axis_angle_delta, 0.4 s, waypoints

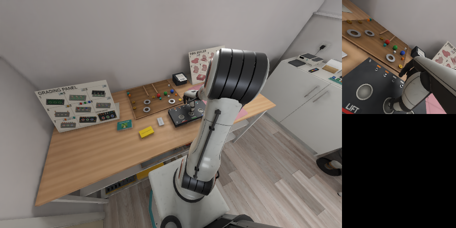R 526 -245 55, 2 0 -100, 100 -1 2, 56, tips 21 14 177, 21 120 178, 9 63 100, -14 58 89, -31 56 80. Base. Camera 11 125 732, 58 -25 -78, -40 -92 0

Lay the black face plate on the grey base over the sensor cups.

position: 0.0 0.0 1.9; gripper: 5.6; thumb: 0.0 0.0 0.0; index: 0.0 -0.1 0.0; middle: 0.0 -0.1 0.4; ring: 0.0 0.0 0.3; little: 0.1 -0.1 0.5
base: 0.0 0.0 0.0
